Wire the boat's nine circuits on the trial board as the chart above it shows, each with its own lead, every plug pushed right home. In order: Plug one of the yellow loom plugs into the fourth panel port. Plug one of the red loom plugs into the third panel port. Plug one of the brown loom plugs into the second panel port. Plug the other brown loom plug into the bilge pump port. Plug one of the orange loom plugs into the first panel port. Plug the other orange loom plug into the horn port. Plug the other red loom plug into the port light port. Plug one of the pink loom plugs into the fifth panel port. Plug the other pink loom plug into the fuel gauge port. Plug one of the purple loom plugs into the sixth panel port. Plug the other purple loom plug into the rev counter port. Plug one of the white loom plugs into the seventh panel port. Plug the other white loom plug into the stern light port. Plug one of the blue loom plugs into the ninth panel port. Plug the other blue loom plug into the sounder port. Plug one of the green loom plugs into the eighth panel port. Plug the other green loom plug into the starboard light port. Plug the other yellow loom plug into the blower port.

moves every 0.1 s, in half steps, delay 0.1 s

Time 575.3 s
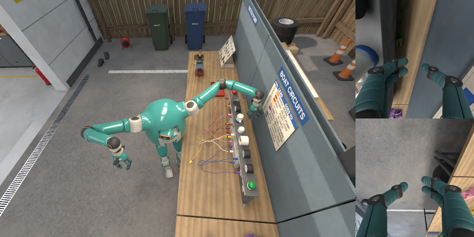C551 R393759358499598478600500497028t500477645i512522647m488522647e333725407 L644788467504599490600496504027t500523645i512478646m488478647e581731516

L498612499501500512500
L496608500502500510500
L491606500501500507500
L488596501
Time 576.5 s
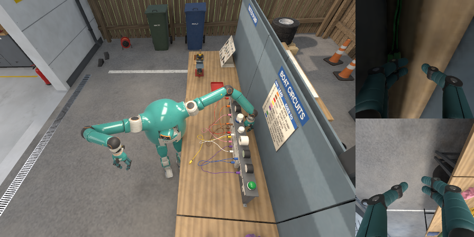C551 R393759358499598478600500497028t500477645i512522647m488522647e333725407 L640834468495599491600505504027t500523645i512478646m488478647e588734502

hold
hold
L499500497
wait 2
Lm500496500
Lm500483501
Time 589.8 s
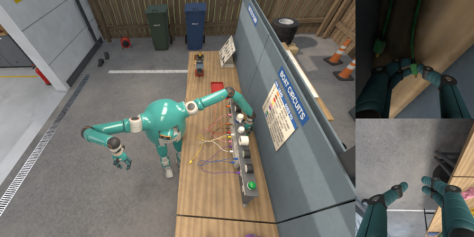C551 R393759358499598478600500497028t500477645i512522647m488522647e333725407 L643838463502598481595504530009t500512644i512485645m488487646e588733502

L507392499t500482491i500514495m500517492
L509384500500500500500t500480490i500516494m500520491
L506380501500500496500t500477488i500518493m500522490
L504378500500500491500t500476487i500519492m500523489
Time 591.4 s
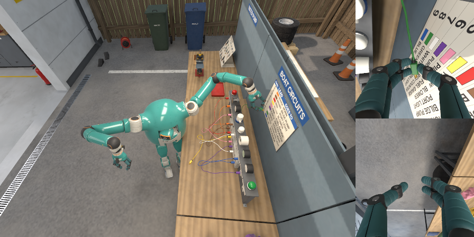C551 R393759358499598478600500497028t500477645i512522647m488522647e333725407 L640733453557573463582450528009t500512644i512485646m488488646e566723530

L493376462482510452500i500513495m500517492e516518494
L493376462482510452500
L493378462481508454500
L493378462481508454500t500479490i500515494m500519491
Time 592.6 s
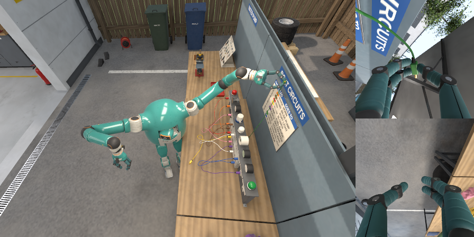C551 R393759358499597478600500497028t500477645i512522647m488522647e333725407 L636650428576478439519418553008t500512644i512485646m488488646e584723504

L497380457472504465500
L496378461472504465500e517490372
L496384461474504469500
L495392467475504472500
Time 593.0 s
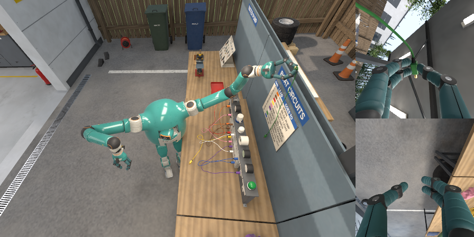C551 R393759358499598478600500497028t500477645i512522647m488522647e333725407 L635623419565449443503427568008t500512644i512485646m488488646e588721477

L498414471480502476500
L499436478484500482500
L499466487491500490500
hold
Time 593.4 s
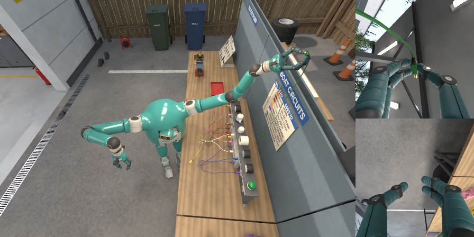C551 R393759358499598478600500497028t500477645i512522647m488522647e333725407 L634605414555433450493437577008t500512644i512485646m488488646e584714464

Lt500478489i500517493m500521490
Lt500484492i500512495m500516492
hold
hold
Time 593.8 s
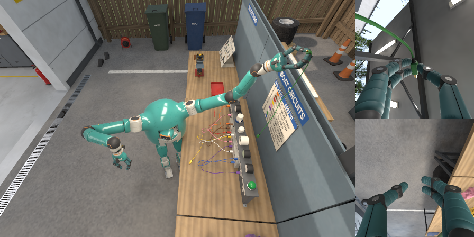C551 R393759358499598478600500497028t500477645i512522647m488522647e333725407 L634605414555433450493437577009t500512644i512485646m488488646e584714464

hold
hold
L460500471502516505500
L419502442503534512500
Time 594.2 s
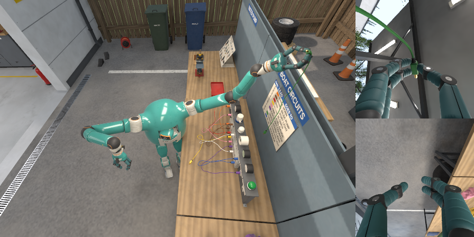C551 R393759358499598478600500497028t500477645i512522647m488522647e333725407 L633605413554433449494437577009t500512644i512485646m488488646e584714464

L389502420505546518500
L377502412506552520500t500482492i500513495m500517492
L370502407508556521500
L367504406508556521500t500480490i500516494m500520491
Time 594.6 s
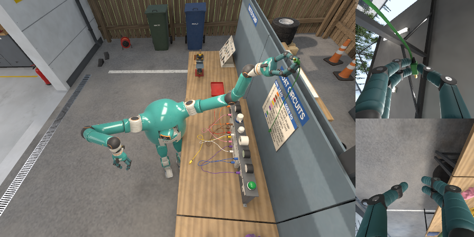C551 R393759358499598478600500497028t500477645i512522647m488522647e333725407 L608606395541442430529436571009t500513644i512485646m488488646e581711455

L368506404509554519500t500482491i500513495m500517492
L366510403511554520500
L364524402513548519500t500483492
L363542400519538517500t500481490i500514494m500518491
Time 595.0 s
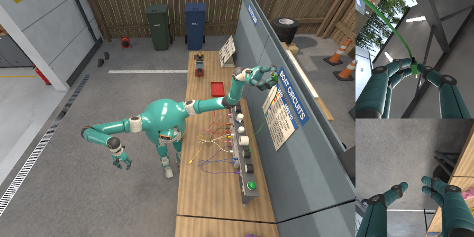C551 R393759358499598478600500497028t500477645i512522647m488522647e333725407 L579608374518452414563439547009t500513644i512485646m488488646e573708443

L363564400527528514500t500478488i500517493m500520490
L364580402533520510500t500476487i500519492m500522489
L368590404534512506500t500478489i500517493m500520490
L368596404535510505500t500476487i500519492m500523489
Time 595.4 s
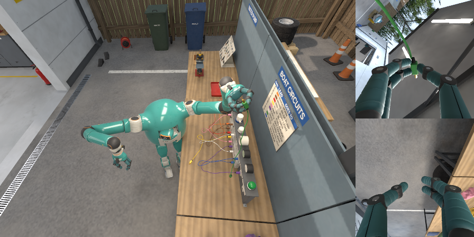C551 R393759358499598478600500497028t500477645i512522647m488522647e333725407 L549623352505472404576439521008t500512644i512485646m488488646e564708431

L369596405537510505500t500478489i500517493m500521490
L372598408537508505500t500483492i500513495m500517492
L382606421540502509500
L403614442542494514500
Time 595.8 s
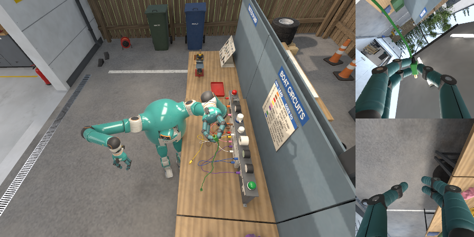C551 R393759358499598478600500497028t500477645i512522647m488522647e333725407 L521646331500499400580440500009t500513644i512485646m488488646e550708419

L448616484542480519500t500479490i500515494m500519491
L492614523540468522500t500477487i500518492m500521489
L521610547540462524500t500476487i500519492m500522489
L533606554538460523500
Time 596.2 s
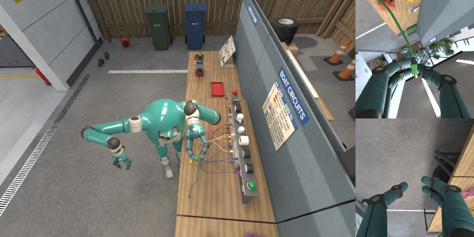C551 R393759358499598478600500497028t500477645i512522647m488522647e333725407 L512672330514529406588453499008t500512644i512485646m488488646e546710415

L537604556539458522500e515502506
L537604556540458522500e520486520
L536602557540456522500e524478530
L538604558538456523500e526478531
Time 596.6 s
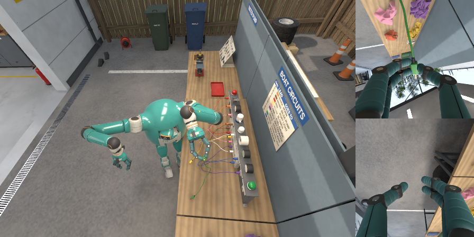C551 R393759358499598478600500497028t500477645i512522647m488522647e333725407 L520695343534557425593467516008t500512644i512485646m488488646e551709418

L541608560535458524500e534486532
L543608561533458524500e541494536
L543602565529460524500e545494542
L546604569524460524500e552498550
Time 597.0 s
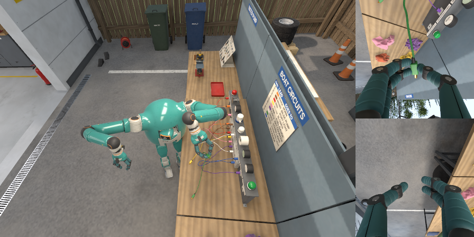C551 R393759358499598478600500497028t500477645i512522647m488522647e333725407 L529719357542578454589476539008t500512644i512485646m488488646e560707426

L545596575518462523500e554488566
L547596578513464521500e555488577
Re498496504 L549592581507466518500e556494586
L552592584503468519500e558516581
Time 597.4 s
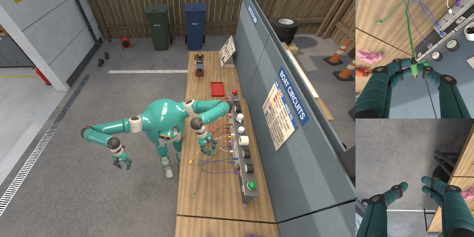C551 R393758358499597478600500497028t500477645i512522647m488522647e333724408 L540740374539589474578484560008t500512644i512485646m488488646e571705443

L554594585501468518500e564538579
L554588585497468516500
L553584587496468514500
L554588590498468514500t500478489i500517493m500521490
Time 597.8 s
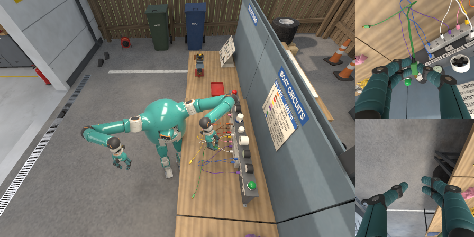C551 R393759358499597478600500497028t500477645i512522647m488522647e333724407 L551760392533593481563493578008t500512644i512485646m488488646e584715462

L553586587497470516500t500477488
L554588585496470514500t500478488
L553592578496470514500t500484492i500512495m500516493
L550596566496472514500t500481490i500514494m500518491
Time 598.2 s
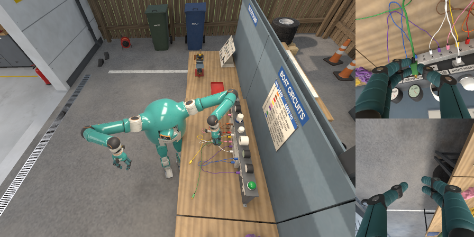C551 R393759358499598478600500497028t500477645i512522647m488522647e333724407 L563779411527595485544502590008t500512644i512485646m488488646e589725486

L542600547497474512500t500482491m500517492
L537604530499478508500t500480490i500516494m500519491
L534606513499482508500t500477487i500518492m500521489
L530604500497486507500t500476487i500519492m500522489
